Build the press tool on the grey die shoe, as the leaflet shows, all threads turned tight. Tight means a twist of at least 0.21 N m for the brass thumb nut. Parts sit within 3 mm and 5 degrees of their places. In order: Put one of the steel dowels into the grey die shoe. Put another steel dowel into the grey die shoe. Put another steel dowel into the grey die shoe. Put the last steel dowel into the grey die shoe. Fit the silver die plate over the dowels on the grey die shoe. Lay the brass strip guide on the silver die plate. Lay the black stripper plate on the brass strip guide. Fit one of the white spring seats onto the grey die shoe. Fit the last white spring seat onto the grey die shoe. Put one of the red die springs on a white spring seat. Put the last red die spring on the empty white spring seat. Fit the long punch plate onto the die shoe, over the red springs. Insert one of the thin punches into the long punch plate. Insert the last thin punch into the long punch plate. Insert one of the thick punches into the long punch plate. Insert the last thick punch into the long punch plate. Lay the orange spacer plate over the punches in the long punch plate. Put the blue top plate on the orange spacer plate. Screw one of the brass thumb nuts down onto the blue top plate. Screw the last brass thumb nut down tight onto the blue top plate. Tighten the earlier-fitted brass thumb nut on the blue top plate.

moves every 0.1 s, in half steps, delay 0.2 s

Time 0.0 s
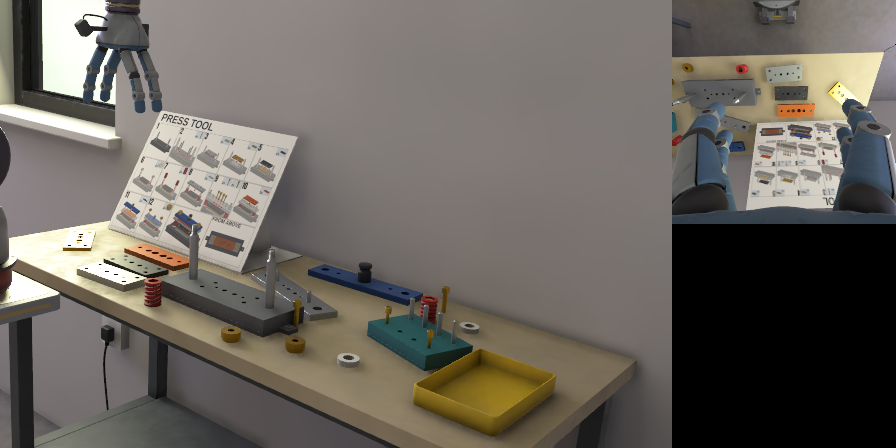C514 R408544608500600499421500561126t518426647i518574647m482574647r482426647e363452529

hold
B500500496
B501500485
B501500470
B502500456
B502500444
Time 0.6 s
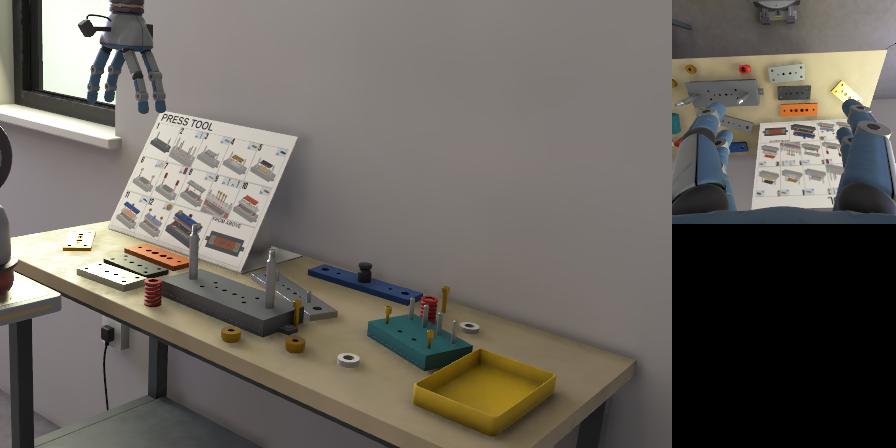C514 R414544605500600499424500565126t518426647i518574647m482574647r482426647e365452528

B503500435
B503501428
B504501425
B504500426
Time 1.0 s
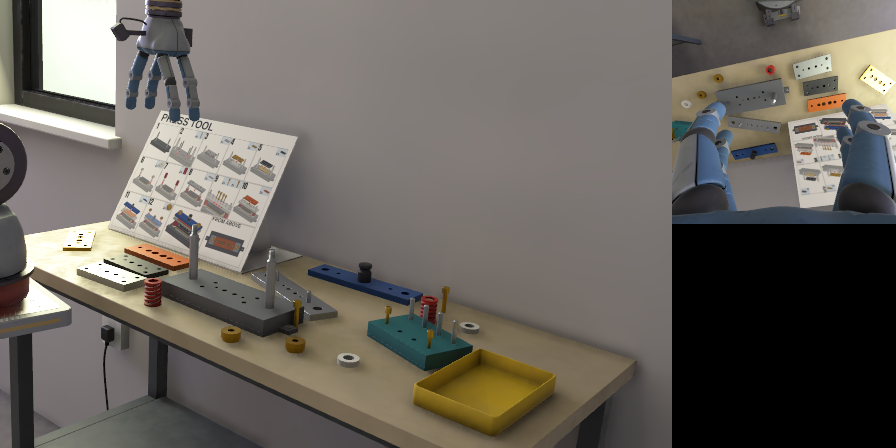C514 R439544584499600500439500579126t518426647i518574647m482574647r482426647e374452520

B503501429
B502501436
B502501446
B502501458
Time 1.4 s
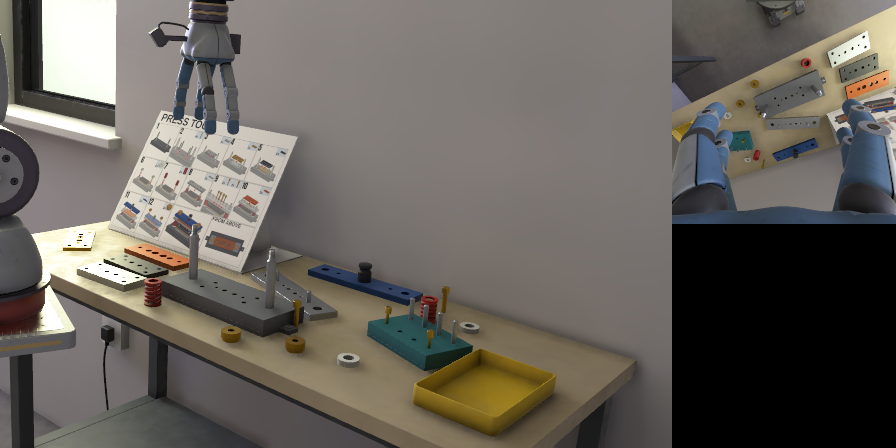C514 R458544559499600500456500590126t518426647i518574647m482574647r482426647e382452510

B502500472
B501500486
hold
hold
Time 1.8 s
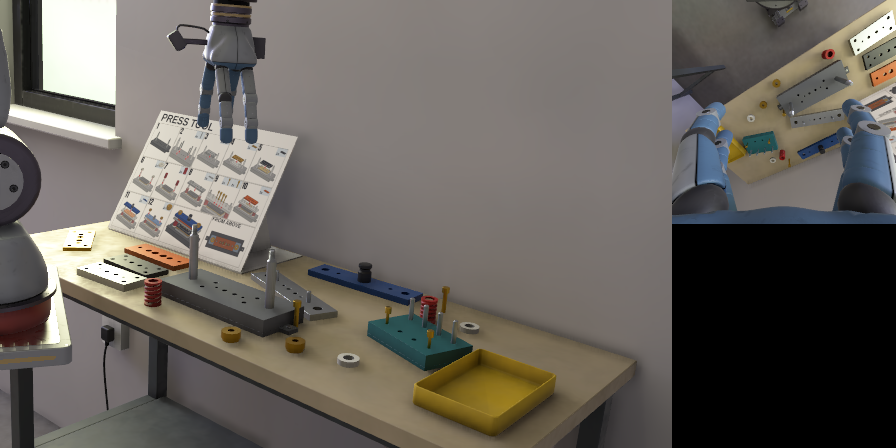C514 R464544550499600500463500593126t518426647i518574647m482574647r482426647e385452505

hold
hold
hold
R516500503500496500500t500503500i500498500m500498500r500503500
R535502509500490500500t500506500i500494500m500494500r500506500
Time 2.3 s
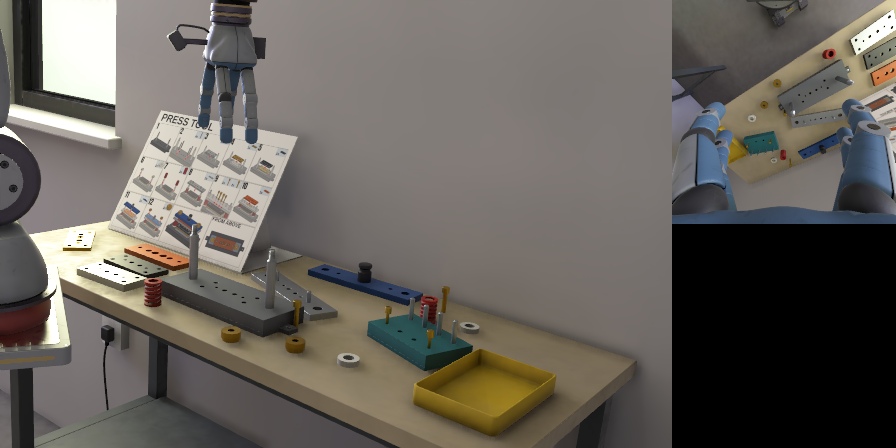C514 R464544550499600500462500593126t518426647i518574647m482574647r482426647e385452505

R558520516500484500500t500509500i500491500m500491500r500509500
R573538521500480500500t500510500i500490500m500490500r500510500
R585550523500478500500t500509500i500489500m500489500r500510500
R587554524500476498500t500507500i500489500m500489500r500511500
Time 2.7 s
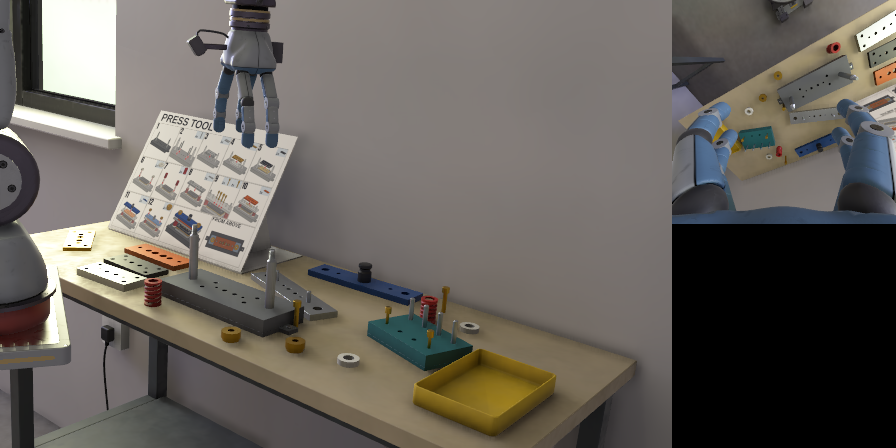C514 R477549553499600500451500587110t518437647i518563647m482563647r482437647e396452511

R587558524500476498500t500505500i500489500m500489500r500511500
R585560521500476498500t500505500i500489500m500489500r500511500
R584560521500476498500t500506500i500489500m500489500r500511500
R583562523500476498500t500507500i500489500m500489500r500511500
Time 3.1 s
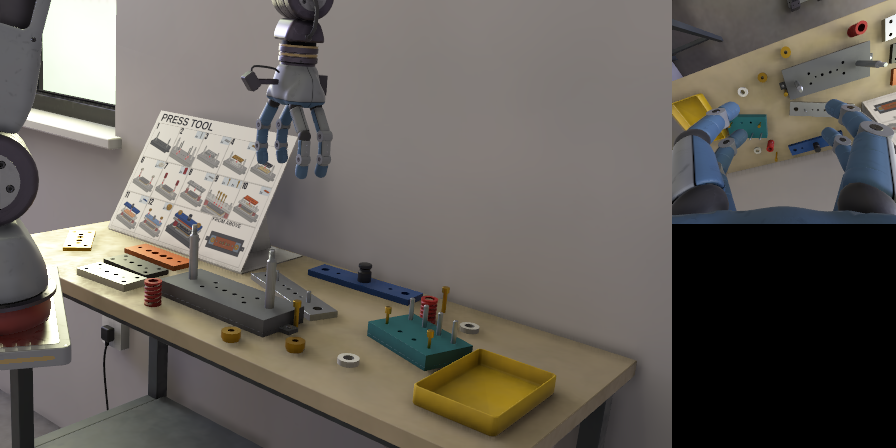C514 R493560557499600500438500579092t518444647i518552647m482552647r482449647e416456520

R583562523500476498500t500508500i500489500m500489500r500511500
R581564522500476498500t500509500i500489500m500489500r500511500
R581564522500476498500t500509500i500488500m500488500r500512500
R581566522500476500500t500509500i500488500m500488500r500512500
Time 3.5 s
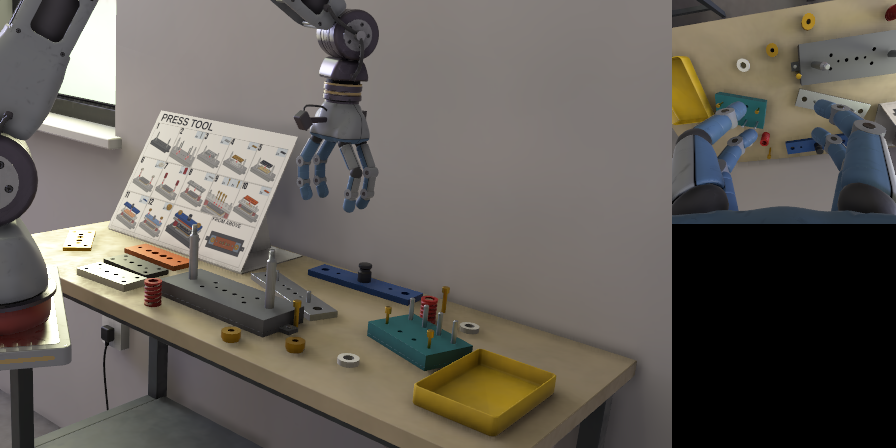C514 R512575563499600500424500565066t518455647i518537647m482537647r482463647e435464528

R582566521500476498500t500509500i500488500m500488500r500512500
R580566520500476498500t500509500i500488500m500488500r500512500
R578568520500476498500t500510500i500494500m500494500r500506500
R575570521500476498500t500511500i500495500m500495500r500505500
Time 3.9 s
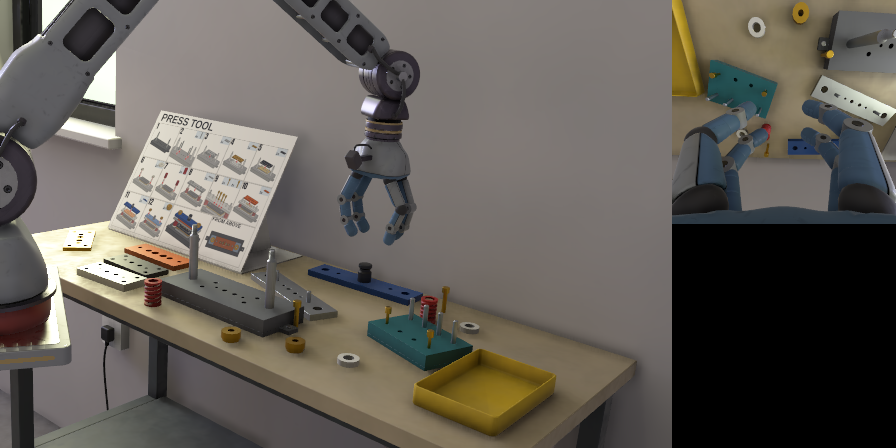C514 R527587566499600499415499552045t518464647i518525647m482525647r482475647e452476534

R570568518500478498500t500511500
R558566516500480498500t500503499i500493498m500493498r500507498
R537552509500486498500t500511496i500483493m500483493r500517493
R517538506500492498500t500503500i500501500m500501500r500499500
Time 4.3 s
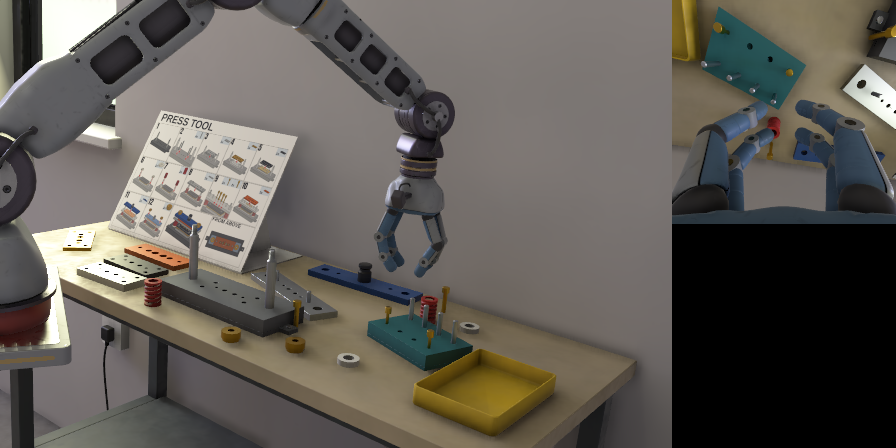C514 R542602570499600499407499537027t518476647i518520647m482520647r482480647e466491539

R506518501t500505499i500497499m500497499r500503499
Rt500499502i500509503m500509503r500491503
hold
hold
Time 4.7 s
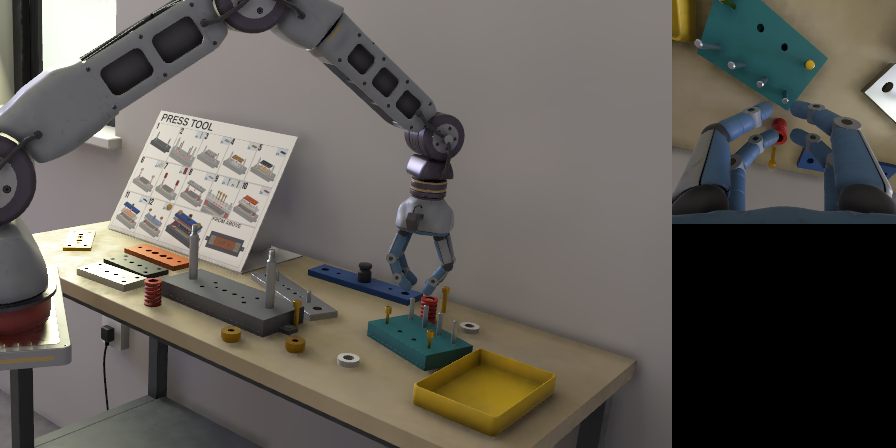C514 R544607571500600500406500534018t518481646i518515645m482515645r482485645e469494540

hold
R496512497t500503500i500497501m500497501r500503501
R495524497t500505500
R496530497t500505500i500496500m500496500r500504500
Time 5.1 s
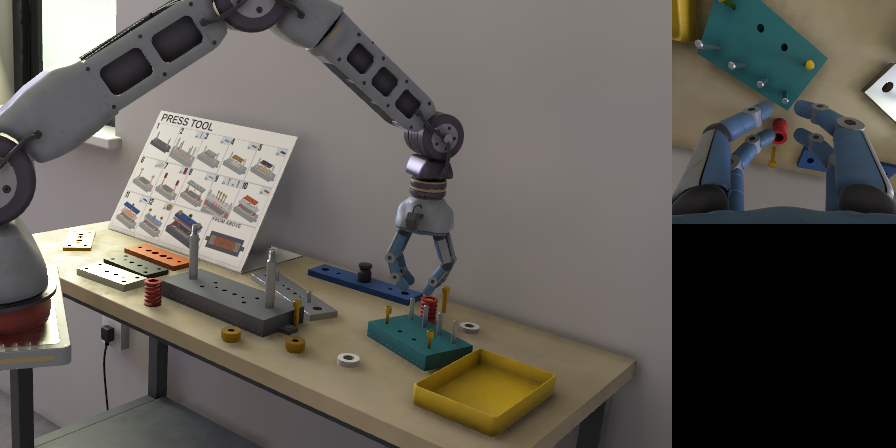C514 R544609571500600500406500534021t518482647i518518647m482518647r482482647e469494540

R498528500t500505500i500494500m500494500r500506500
R500522500t500505500i500494500m500494500r500506500
R500514500t500505500i500495500m500495500r500505500
Rt500505500i500494500m500494500r500506500
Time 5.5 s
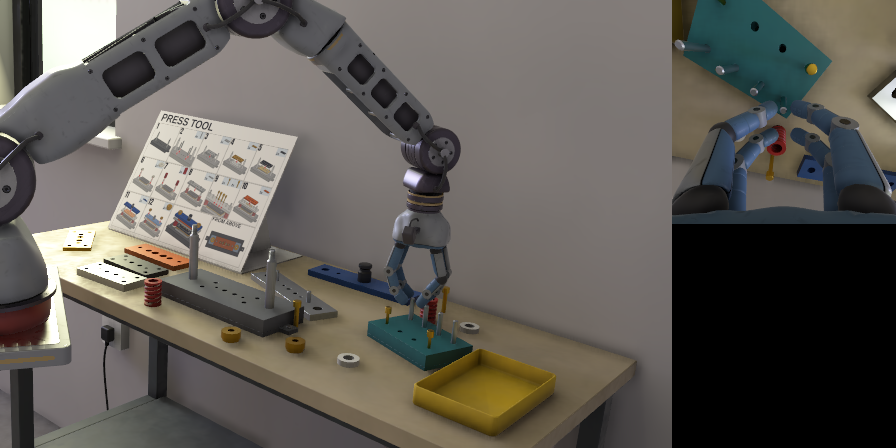C514 R543614570500600500406500534010t518487647i518513647m482513647r482487647e470497540

Rt500505500i500494500m500494500r500506500
Rt500500499i500499500m500494500r500506500
R500502500t500503498i500495497m500497498r500503498
Rt500507497i500490495m500493496r500507496
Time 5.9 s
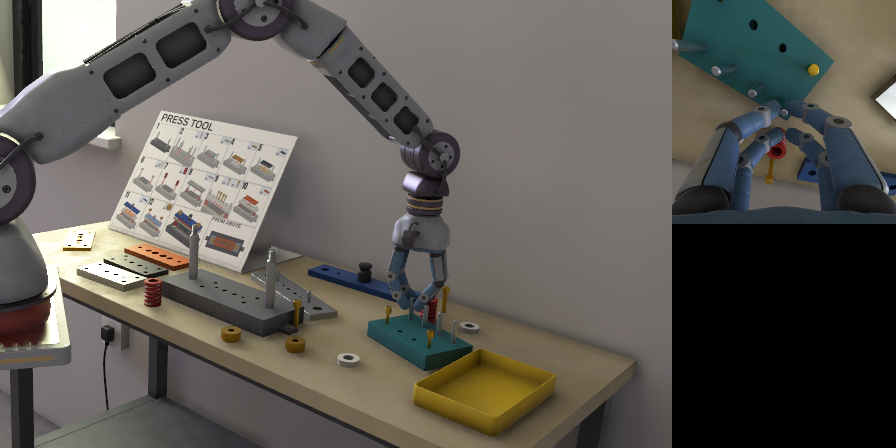C514 R543614570500600500406500534005t518490648i518511648m482507647r482493647e471497540

hold
Rm500494497r500506497
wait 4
R500498500
R500484500
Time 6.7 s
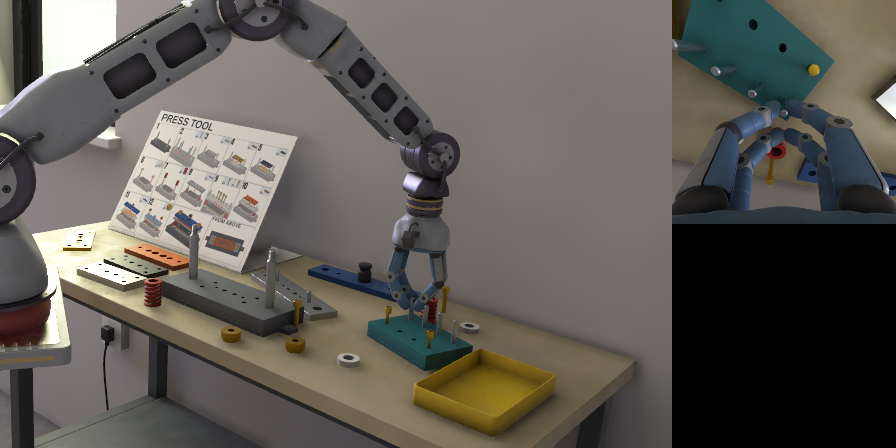C514 R543615570500600500406500534003t518491647i518510647m482506646r482494646e471497540

R498470500
R494460501
R483460503
R454464505
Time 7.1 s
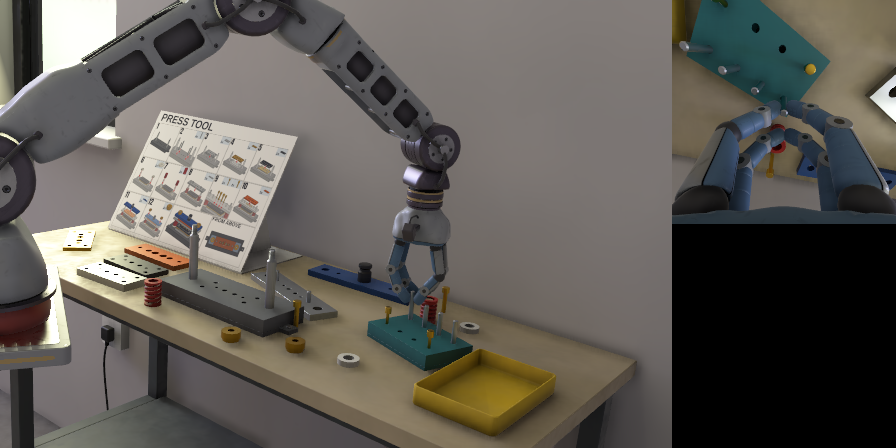C514 R543609570500600500406500534003t518491647i518510647m482506646r482494646e469494540

R427468510
R408472512
R399480514
R395486514500500502500
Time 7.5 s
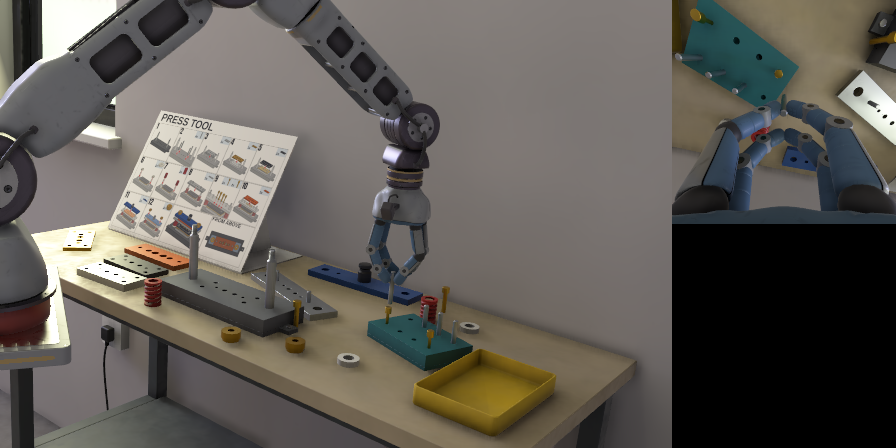C514 R529602572500600500406501534003t518491647i518510647m482506646r482494646e459483539

R393490513
R395492514
R395496514
R395502514
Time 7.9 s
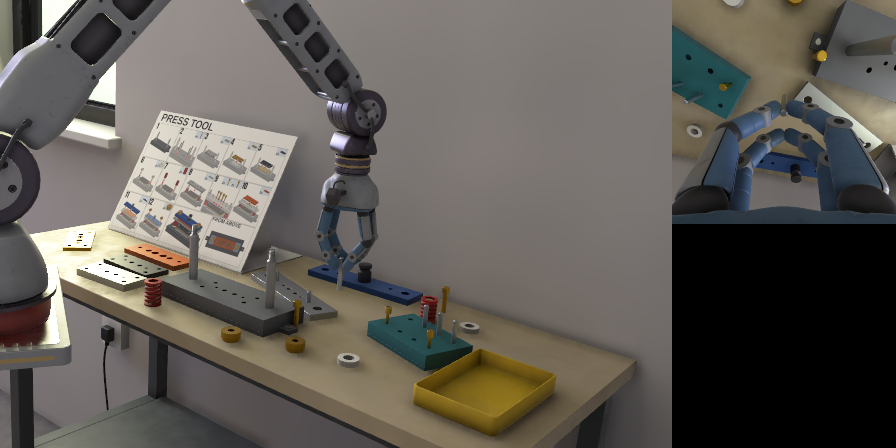C514 R507600575500600499406500534003t518491647i518510647m482506646r482494646e445473539

R395506514
R403514513
R418520510
R448524506
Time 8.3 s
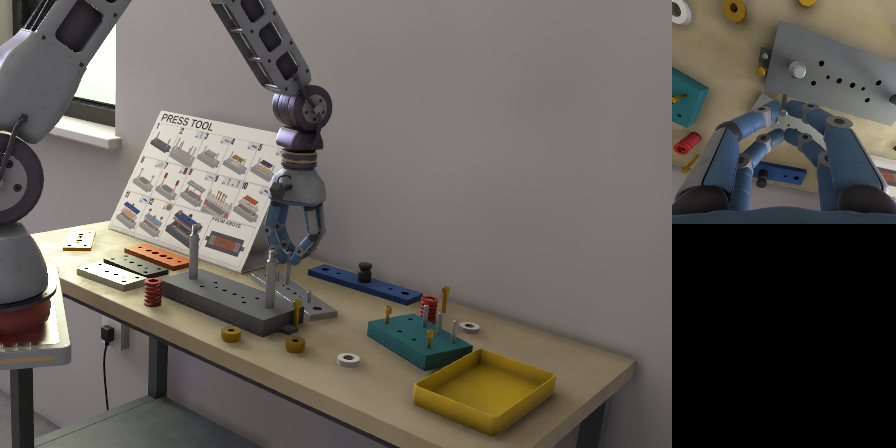C514 R485601578500600499406501534003t518491647i518510647m482506646r482494646e434467540

R477522503
R493518503
hold
R500504500
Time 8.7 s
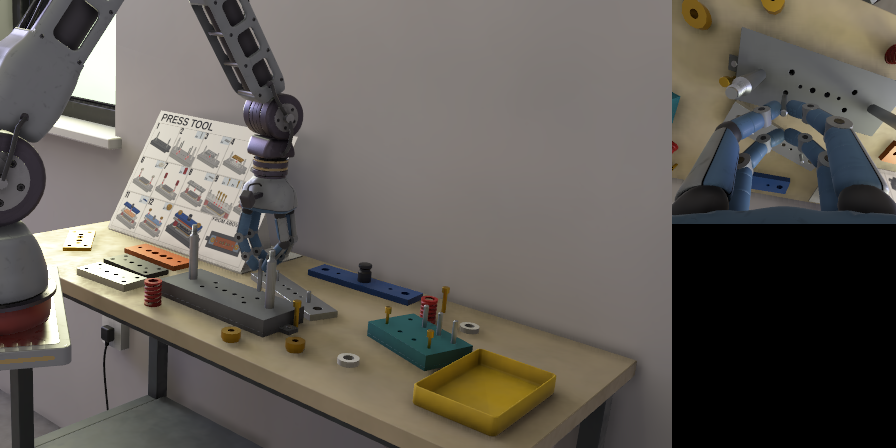C514 R478606579500600499406500534003t518491647i518510647m482506646r482494646e433467542

hold
hold
hold
hold
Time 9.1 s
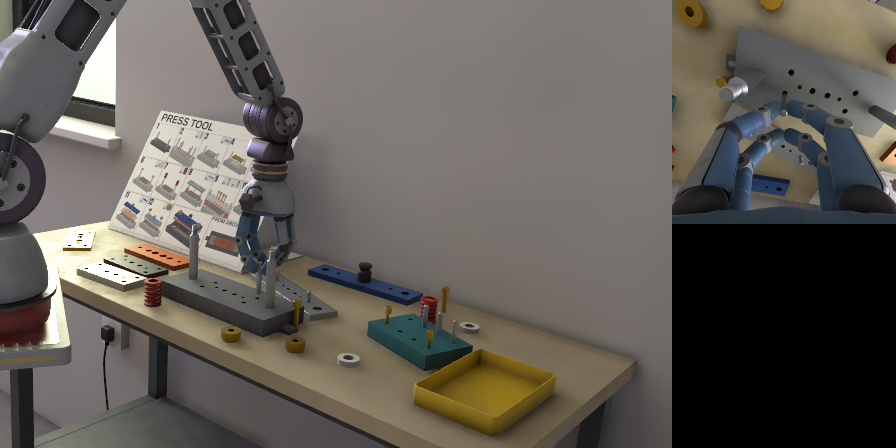C514 R478606579500600499406500534003t518491647i518510647m482506646r482494646e433467542

R500500498
R499502496
R499504496i500492497
R498506498
R500506500
R500506500
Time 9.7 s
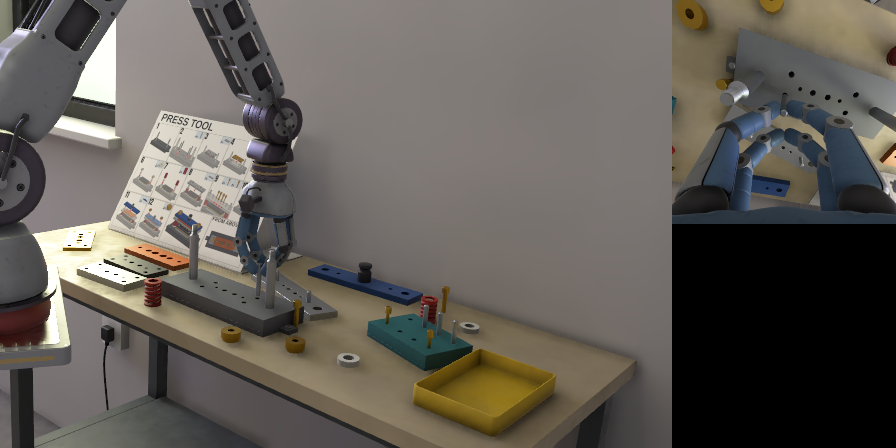C514 R478607578500600499406500534003t518491647i518510647m482506646r482494646e434468542

R500508500
R500508500
hold
hold
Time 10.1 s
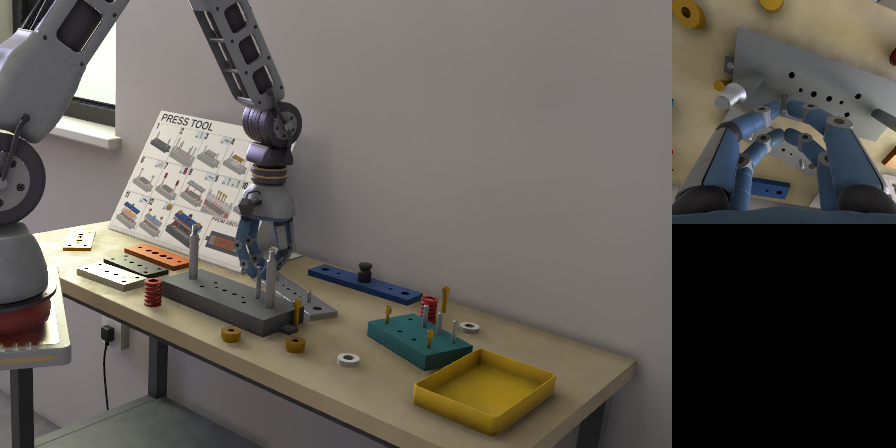C514 R478609578500600499406500534003t518491647i518510647m482506646r482494646e434468543

hold
R498512500
R498524500
R500526500
R500518500
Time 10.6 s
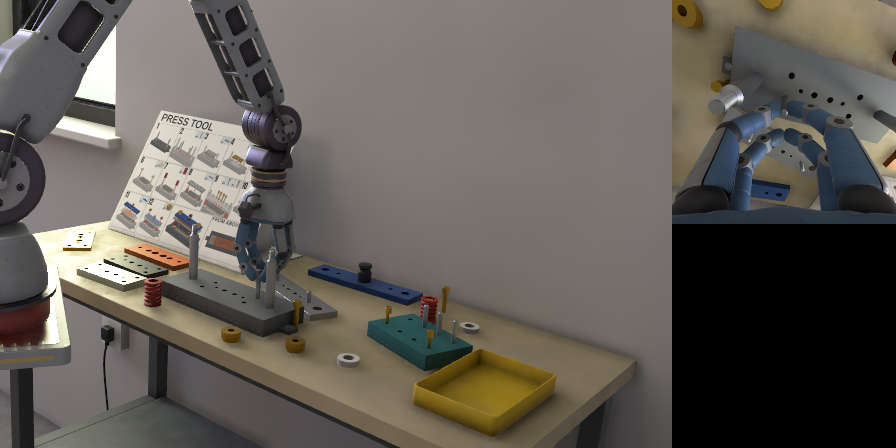C514 R478611578500600499406500534003t518491647i518510647m482506646r482494646e436469544

hold
hold
hold
Rt500503499i500496499m500497499r500503499
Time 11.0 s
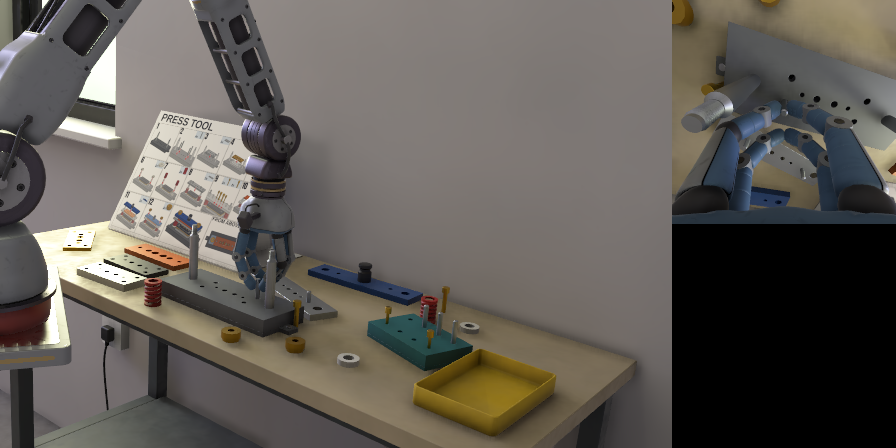C514 R478613578500600499406500534003t518491647i518510647m482506646r482494646e437471545

R500498500t500499500i500499500m500499500r500501500
Ri500501500m500501500r500499500
hold
Rt500499500i500501500m500501500r500499500
R500496500i500501500m500501500r500499500
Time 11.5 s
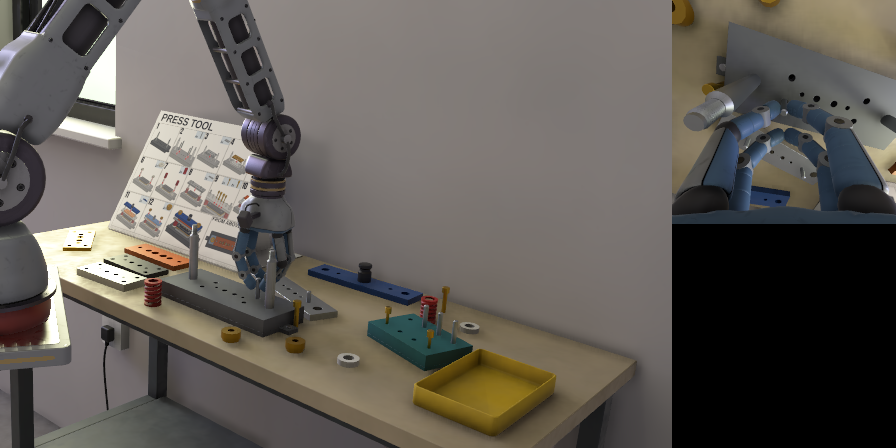C514 R478613578500600499406500534007t518489647i518512648m482507646r482493646e437470545

R502480500t500495500i500505500m500505500r500495500
R508464500t500493499i500507499m500509500r500491500
R532460492t500492499i500508499m500511500r500489500
R560466486i500505499
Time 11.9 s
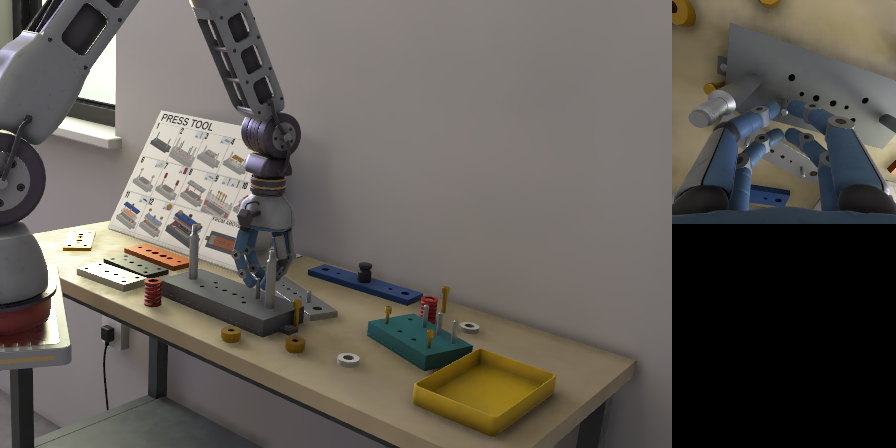C514 R478610578500600499406500534012t518486647i518514647m482510646r482490646e435469543

R583474482
R596480481
R600484479
R600488477
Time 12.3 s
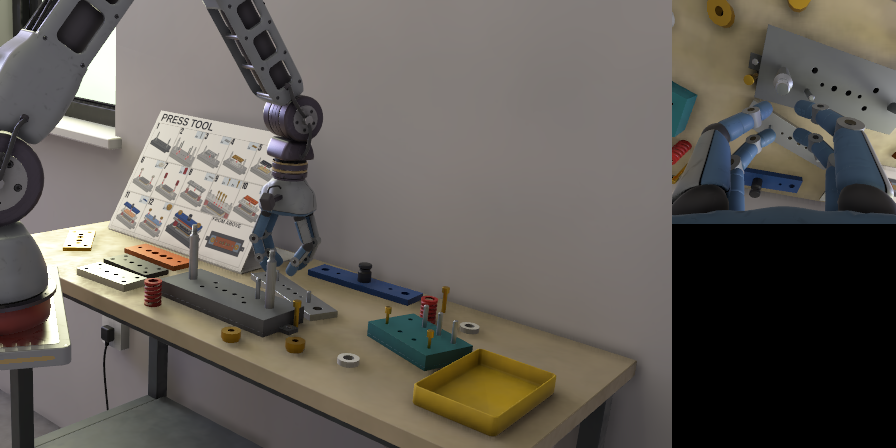C514 R492604575500600500406500534024t518480646i518520646m482519646r482481646e440470540

R602492478
R602494478502500500500
R602496478
R602498478
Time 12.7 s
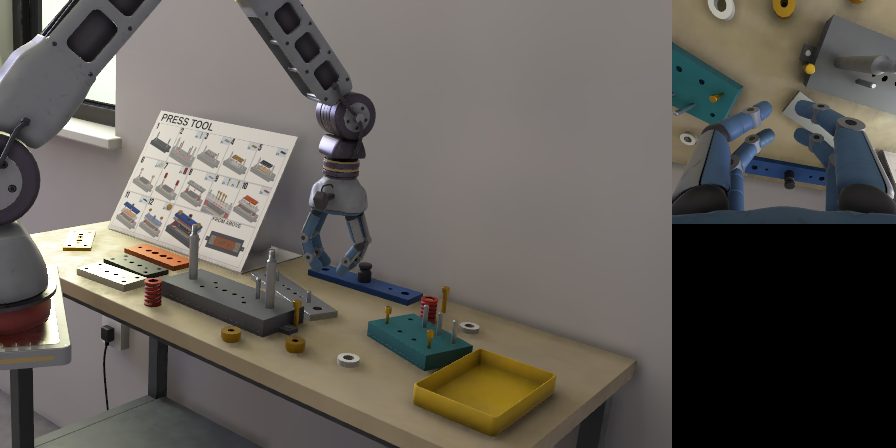C514 R513601571499600500406499534024t518480646i518520646m482519646r482480646e451476538

R602504480
R598508479
R592514480
R579520481
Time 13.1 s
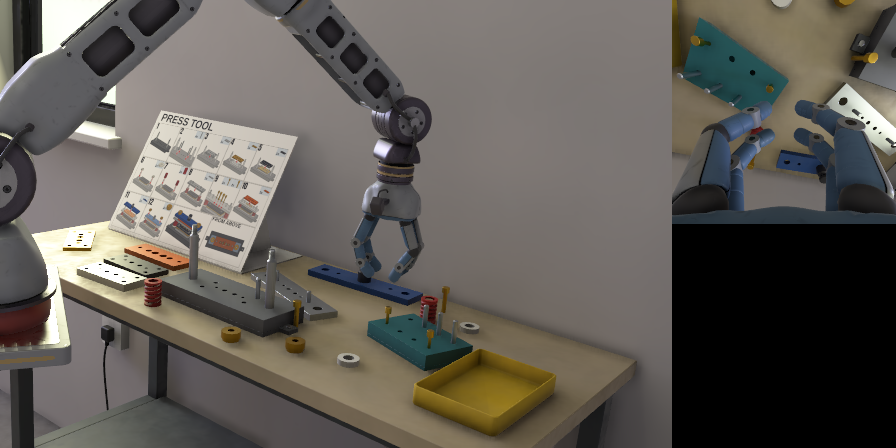C514 R535602566498600501406498534024t518480646i518520646m482519646r482480646e464487536

R551526490
R523526497
R506516499
hold
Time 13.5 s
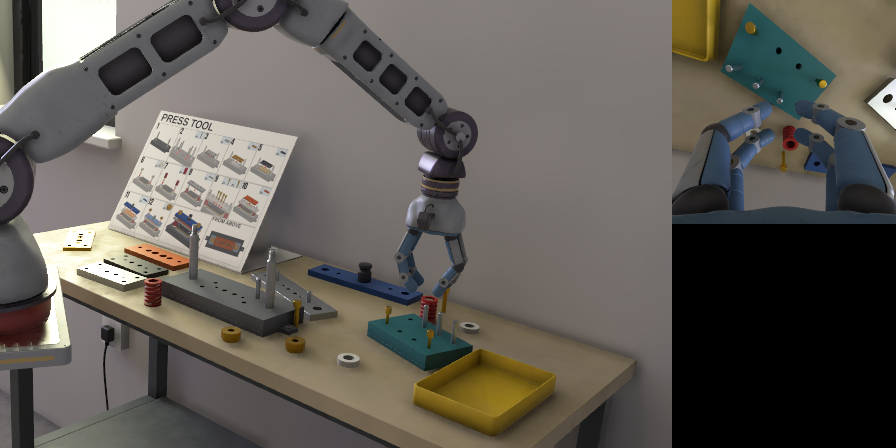C514 R548607563498600501406498534025t518480646i518520646m482519646r482480646e472495535

hold
hold
hold
R498512500t500503500i500497500m500497500r500503500
R498524500t500504500i500496500m500496500r500504500
